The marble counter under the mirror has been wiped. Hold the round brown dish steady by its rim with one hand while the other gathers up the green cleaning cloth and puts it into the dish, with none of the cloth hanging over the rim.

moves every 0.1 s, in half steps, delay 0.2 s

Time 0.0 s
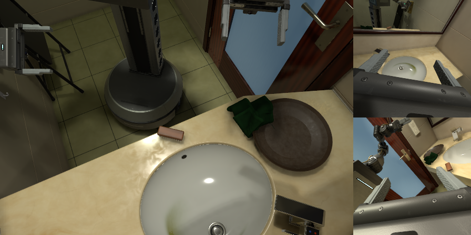C566 R409639367600507503500540409110e311663415 L540604341489529405401497510110e591606444

hold
L504510500502500500500
L512526501504498502500
L524554500508494503500
L536584500512492503500
L544608503516490503500
L546618505520490505500
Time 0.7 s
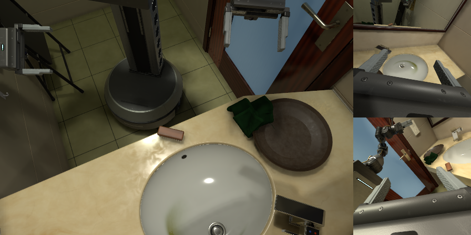C566 R409639367600507503500540409110e312663415 L543612341491533406400495508110e591607447

L544620509522488503500
L541620511524488502500
L537624514526488502500
L535624516528486502500
L533624520528486500500e503508480
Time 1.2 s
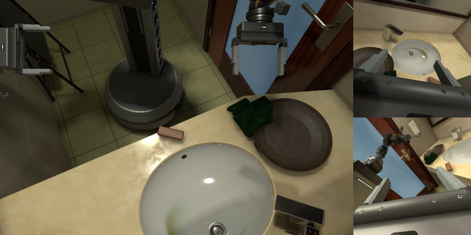C566 R409639367600507503500540409110e312663415 L553641343499548412400492497110e591609454

L531624522530486498500
L526624526532486496500
L526622528534486496500
L518602525530488498500
L513574519522492497500
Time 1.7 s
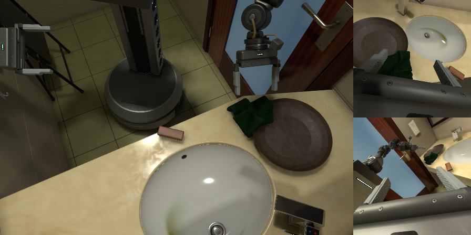C566 R409639367600507503500540409110e312663415 L561672348509569428401496484110e591610449

L507540512512496499500
L504516506
hold
hold
hold
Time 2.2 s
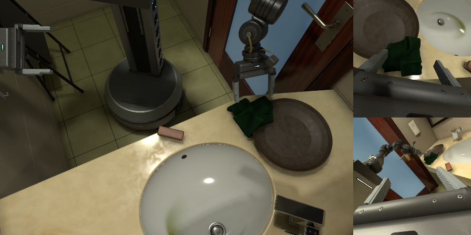C566 R409639367600507503500540409110e312663415 L564685351513578438402500479110e591611441

hold
L498500500500498500500
L498504500502494500500
L498510502506488502500
L498522504510480507500
L498530504513470509500
L496534506515464509500
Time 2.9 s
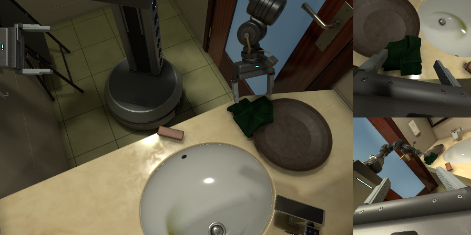C566 R409639367600507503500540409110e312663415 L564686351515579440403500475110e591612439

L494536506517462509500
L496540506517462509500
L496544504517462509500
L500548502517464509500
L502554502515466509500
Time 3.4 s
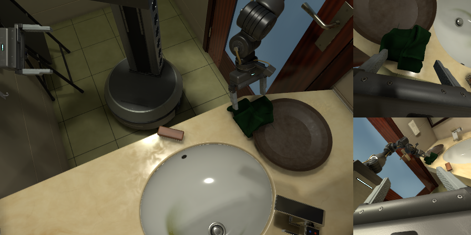C566 R409639367600507503500540409110e312663415 L563694353523587456414497449110e589619423

L506558498514470507500
L510558495510478507500
L510550493508484505500
L510540493504490502500
L506524496502494500500
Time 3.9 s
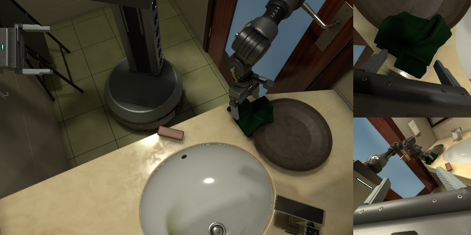C566 R409639367600507503500540409110e312663415 L563708352526593474431499427110e585627411

hold
hold
hold
hold
hold
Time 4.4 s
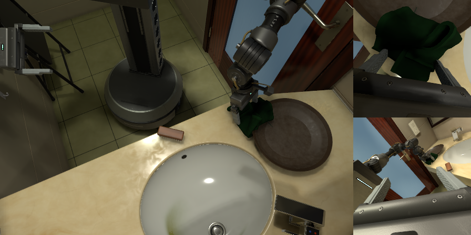C566 R409639367600507503500540409110e312663415 L565713351526594477435500424110e584629409

L500500500500500500490
L502500500500500500490
L502502500502500500490
L500502502502502500490
L500502500500502500490
L500500502500500500490
L500500502500500500490
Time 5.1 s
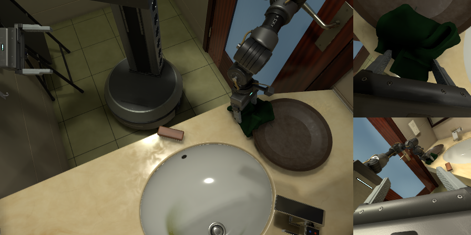C566 R409639367600507503500540409110e312663415 L565713351526594478435500424090e584629409

L500502500500500500490
L502502500500500498490
L500502500502500498490
L500500500502500500490
L500502500500500500490
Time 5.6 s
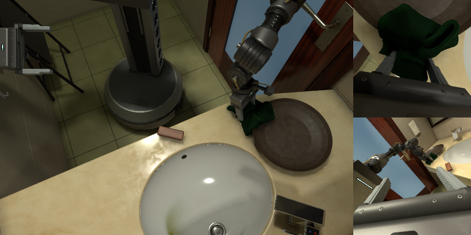C566 R409639367600507503500540409110e312663415 L565713351526594477435500424064e584629410

L502502500500500500490
L502502502500500500490
L500500500500500500490
L500502500500500500490
L500502500500500500490
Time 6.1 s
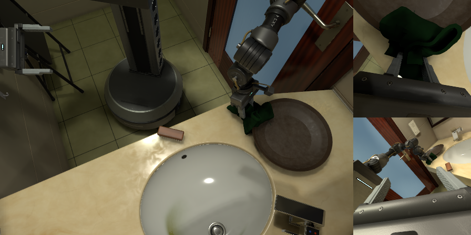C566 R409639367600507503500540409110e312663415 L565713351526594477435500424041e584629410

L502502500502500500490
L500500500502500500490
L500502500500500500490
L500502500500500500490
L502502502500500500492
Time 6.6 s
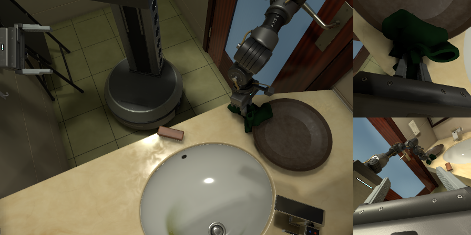C566 R409639367600507503500540409110e312663415 L565713351526594478435500424016e584629409

L500500500500500500493
L500502500500500498494
L500502500500500498494
L498492498500502500494
L494478496500506500500
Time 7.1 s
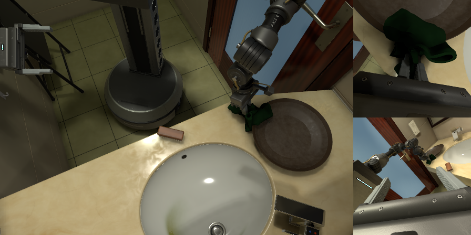C566 R409639367600507503500540409110e312663415 L565713351526594477435500424011e584629410

L491470491500506500500
L491468491498506498500
L491468491498506498500
L491468491500508498500e500490494
Re498498500 L489468491500508500500e499480492
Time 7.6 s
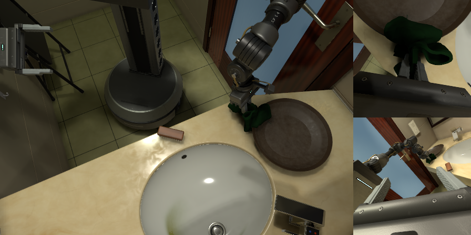C566 R409639367600507503500540409110e312663415 L563707350526593475432499426011e584628409

Re498498498 L489470491500508500500e499472492
Re498500500 L489470491498506498500e499472492
Re500500500 L489466491498508498500e497470492
Re500500500 L487466489498508498500e495468490
L487466487498508500500e495470492
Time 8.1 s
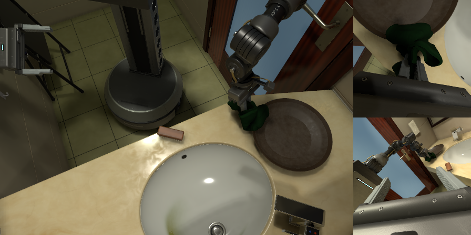C566 R409639367600507503500540409110e311663415 L560700348525593473428499430011e584624408

L485466487500508500500e493470492
L485466487500510498500e495470492
L477454481498512498500e489464483
L464434466496516498500e482448475
L451422453494520498500e472436464
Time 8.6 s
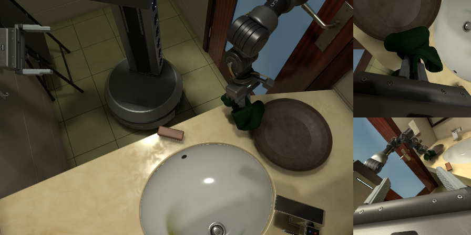C566 R409639367600507503500540409110e311663415 L557692345524593471424499435011e582616405

L443422446494522496500
L449438453496520496500
L462458466498514498500
L477478479498508500500
hold
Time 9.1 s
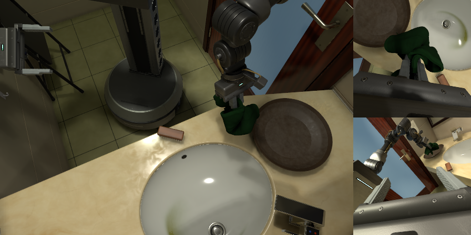C566 R409639367600507503500540409110e311662415 L545675334522591464415499447011e576603397

hold
hold
hold
hold
hold
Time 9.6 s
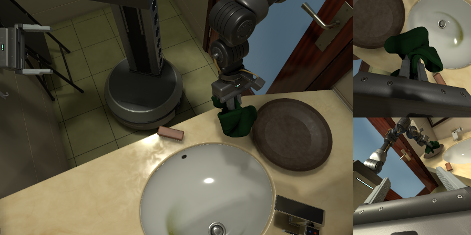C566 R409639367600507503500540409110e311662415 L543673332521590463414499448011e574601395

hold
hold
hold
hold
hold
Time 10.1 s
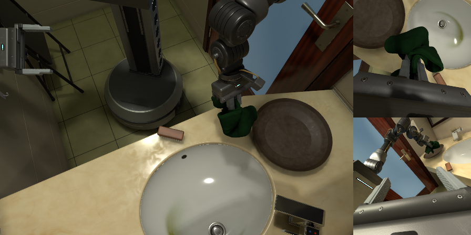C566 R409639367600507503500540409110e311662415 L543673332521590463414499448011e574601395

hold
hold
hold
hold
hold
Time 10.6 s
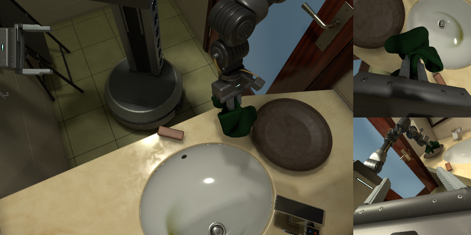C566 R409639367600507503500540409110e311662415 L543673332521590463414499448011e574601395

hold
hold
hold
L484498493500506500500
L465498484500510500500
L436498470498518500500
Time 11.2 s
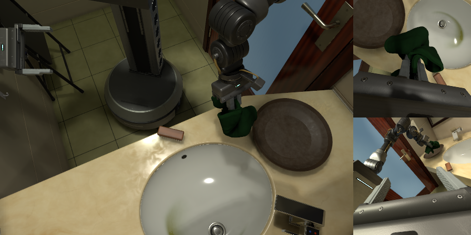C566 R409639367600507503500540409110e311662415 L543673332521590463414499448011e574601395

L412500458498524500500
L397500451498526500500
L391500449500526500500e428470435
L389500451500528500500e422472437
L389500453498528500500e423478443
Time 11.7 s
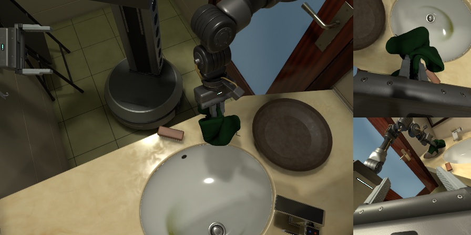C566 R409639367600507503500540409110e311662415 L527673324516590459408499461011e564596384

L387500455498528500500
L387500457498528500500
L386502461498528500500
L386502463498528500500
L386504465498528500500
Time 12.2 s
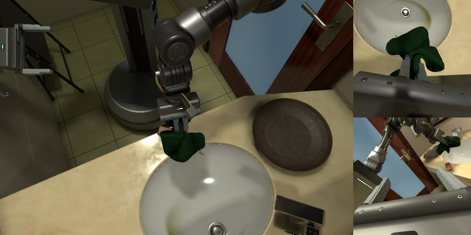C566 R409639367600507503500540409110e311662415 L499673313508590457402500482011e544591370

L384504467498528500500e418498467
L384504471498528500500
L384506473498528500500
L388518473498528500500
L395538475498526500500
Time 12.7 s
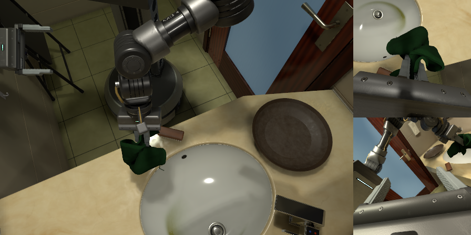C566 R409639367600507503500540409110e311663415 L471675305498589455400500504011e523591360

L423568481498520502500
L449594489498514502500e453560477
L478610495
L494610498
L504596500
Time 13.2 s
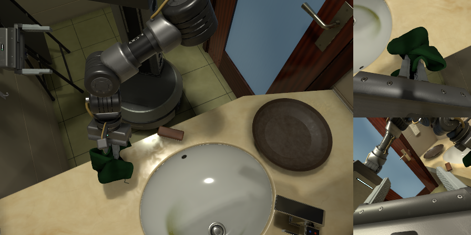C566 R409639367600507503500540409110e311663415 L448687299490589455402500521011e506600354

L504578502
L502556502
L500540502
L500522500
hold
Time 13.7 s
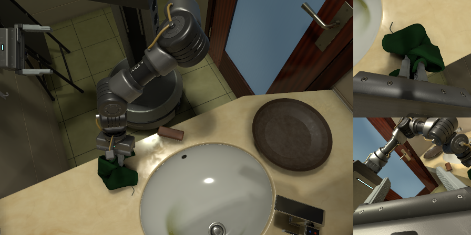C566 R409639366600507503500540409110e311663415 L447709299490589455402500522011e503615352

hold
hold
L502502500500500500540
L502502502500500500540
L500502502502502500540
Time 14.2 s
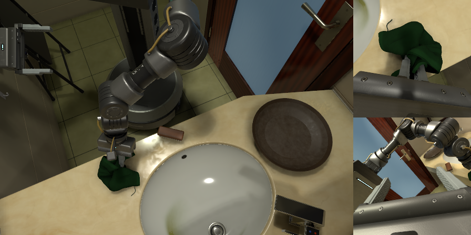C566 R409639367600507503500540409110e311663415 L447711299490588454402500522011e502617352

L500502500502502500540
L500500500500500500536
hold
hold
hold
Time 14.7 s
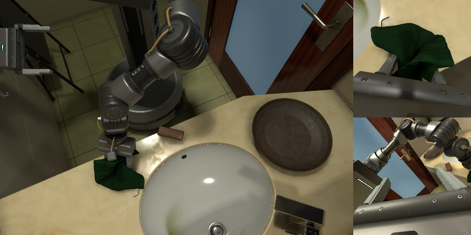C566 R409639367600507503500540409110e311663415 L447712299490589455402500521069e502617352

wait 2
L502486506
L503468512
L506438524e518446507
L510416535
L519402543
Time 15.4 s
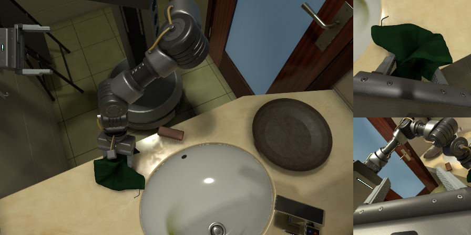C566 R409639366600507503500540409110e311663415 L448709300490588455402500522070e504615352

R502500502500500500489 L535406546502498498493
R512506499504502500500 L563424542502496498500
R524516498512506503478 L590450536502492500487
R544530495520510505500 L608476529504492500500
R563542494528514506487 L615492523504490500494e600490536
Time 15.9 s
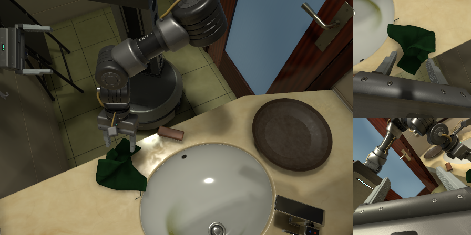C566 R410640367600507503500541409104e312663414 L455688310491589455402500521070e514599356

R575550493534516506500 L617502519504490500500e598496540
R577554493536518508489 L617502519502490500494
R576554495536518508500 L615502521502492498500
R576554495534518508490 L615502521504490498494
R576554495534518508500 L615504521504490500500
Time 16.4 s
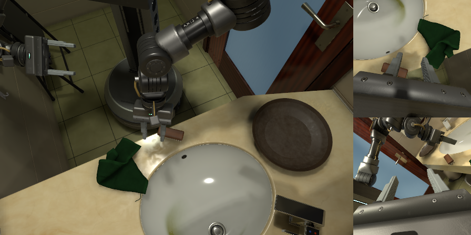C566 R425650365599512494488561422066e320670412 L482685316494590456401499513045e539596365

R577554493534518508489 L615502519502490500493
R577552493536518508500 L615502521502492500500e590544570
R576554495536518508493 L615502519502490498494e584548571
R574556495536518508500 L617504521504490498500e574542573
R574554495534518508500 L615502519504490498494e562528572
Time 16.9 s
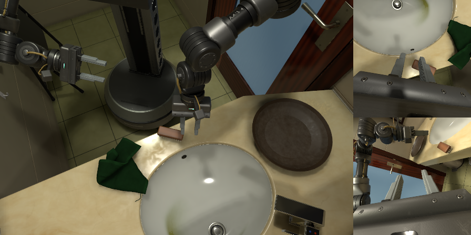C566 R444663363596522484473580446045e335678408 L511685320497590458400499505032e562603380

R574554495536518508500 L615502521502490500500e555528574
R574554495536518508500 L613502521502490500494
R576554495536518508500 L615502521502490500500
R576554497534518508500 L615502519502492498495
R572554497534518508500e580510499 L615502519502490498500
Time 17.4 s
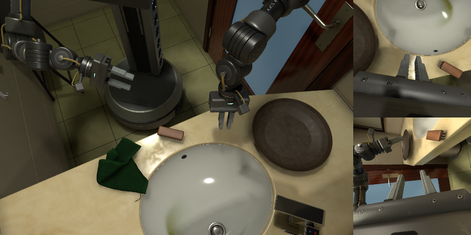C566 R463677361592534478461590478038e352682405 L540686325501592460400499497014e578612398

R566550496532516508500 L613502521502490498500
R552540497526512506500 L611502521502490500500
R536526498516510503500 L603502519502492500492
R518512499508506503500 L581500513502494498500
L552500509502496498500
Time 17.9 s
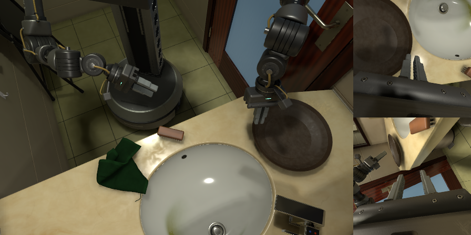C566 R480689360586545478455589508038e371683404 L568687330504592462401499489008e586620413

L526498506
hold
hold
hold
hold
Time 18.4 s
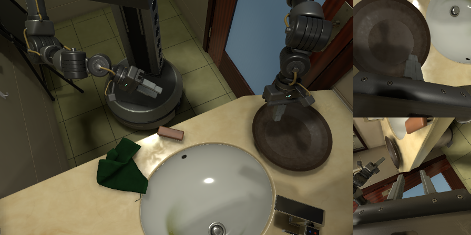C566 R482691360585547477454588512038e373683404 L581687332505593463401500486000e587622417

hold
hold
L498500500
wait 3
L498508500
L496522502
L494546502502500500500
L492564501504500500500
L490576503
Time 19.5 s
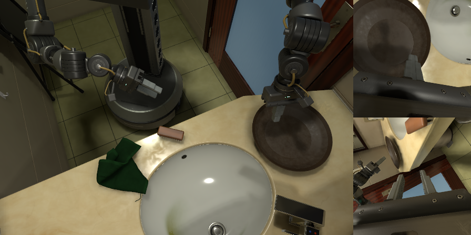C566 R482691360585547477454588512038e373683404 L580689332505593463401500486000e587622417

L488578503504498500500
L484560505
L480540507502500502500
L471520508
L465504510
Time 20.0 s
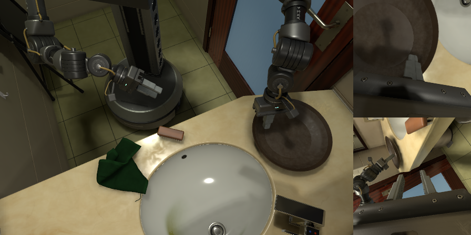C566 R482691360585547477454588512038e373683404 L577706332506594466401501485000e586623413

L455498513
L445498517
L433498518
L427498519
L425498519
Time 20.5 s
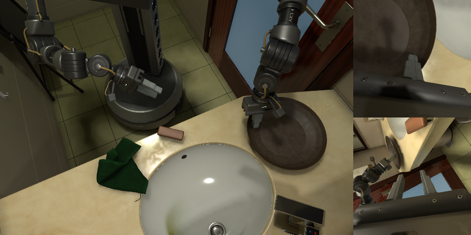C566 R482691360585547477454588512038e373683404 L568708335505594466401500485000e586623413

L425500519
L427502519
L425504519
L427502519
L425502519
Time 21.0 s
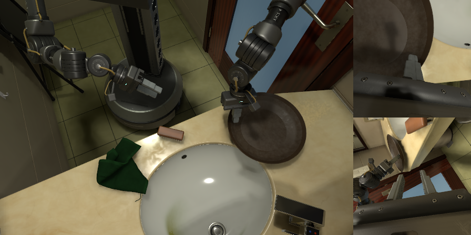C566 R482691360585547477454588512038e373683404 L550708340505594466401500485000e584622407

L427502519
L433504518
L447504513e473486456
L465504510
R500500500 L484502505
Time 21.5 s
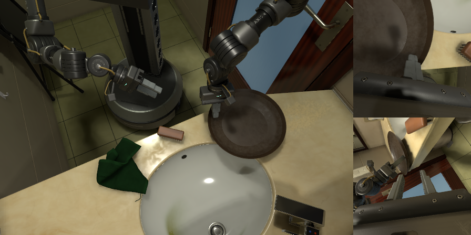C566 R482691360585547477454588512038e373683404 L532707345505594466401500485000e578620397

L494502502
hold
hold
hold
L494502502
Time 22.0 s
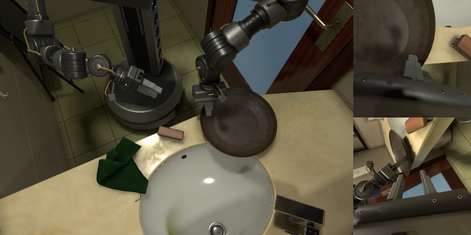C566 R482691360585547477454588512038e373683404 L527708347505594466401500485000e575618392

L488500503
L476500506
L465500508
L459500511
L457500513
L459500513
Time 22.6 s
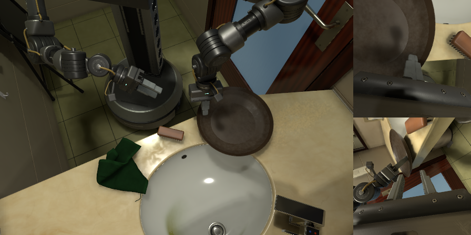C566 R482691360585547477454588512038e373683404 L523708348505594466401500485000e573617389

L461500512
L469500508
L480500507
L490500503
hold
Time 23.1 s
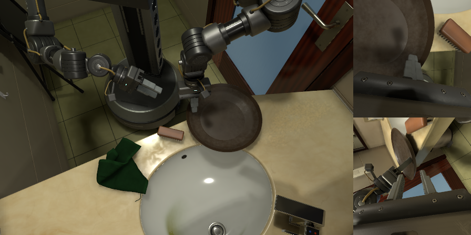C566 R482691360585547477454588512038e373683404 L514708351505594466401500485000e565616380

hold
hold
L502484500500504500500
L504466496498510500510
L505436490498520500509
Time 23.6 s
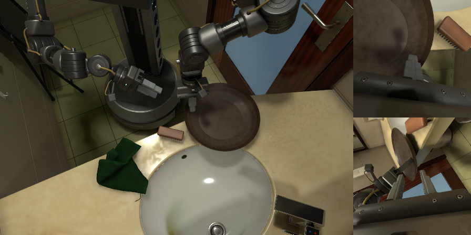C566 R482691360585547477454588512038e373683404 L512708351505594466401500485000e564616379

R502500502 L503416480498526500529e528462538
R510506499 L493416453498528500500e513460523
R524514496 L477430428498528500540e494464500
R547528489 L462454409498524500500
R563536484 L458472405498520500500
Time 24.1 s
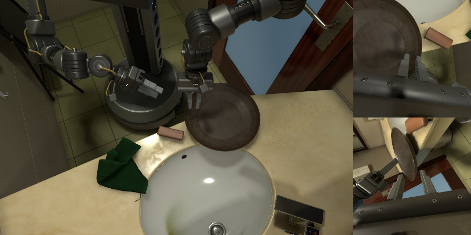C566 R483692360585547477454588512038e374683404 L512691345498593464400500504022e569609385

R547528487500500502500e531482490 L472488436
R520512495e498470476 L488496475500504500500
Re476462468
R500498502e476462468 L498498502500500500521
R522512495e504460472 L484496473498504500500
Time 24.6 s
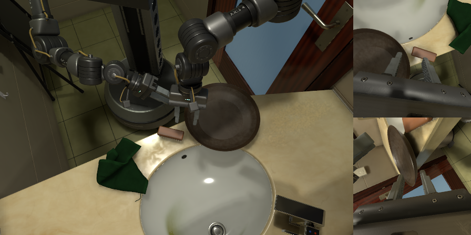C566 R493698357585548477454588512038e381680402 L505686330494593465401500516048e562605379

R555532485502500500500 L464492436498512500540
R571540482 L441492414498516500529
R565538486e572484505 L425494415500518500500
R541524493500500502500e542474495 L440494442498514500500
Re515468485 L466494474
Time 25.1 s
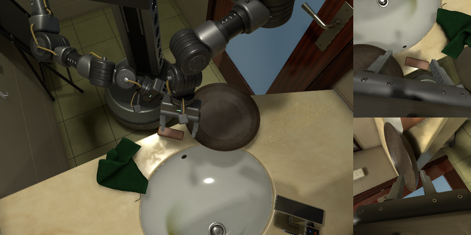C566 R503703355585548478454588513038e386672398 L497685318491593465403500523090e556605374

Re495466480
R502498502e493464480 L500498502500500502500
R506504498e501470486 L485502491500504502507
R514510495e516482497 L446502472500510500500
R516510495500500500497 L410504462498516500510
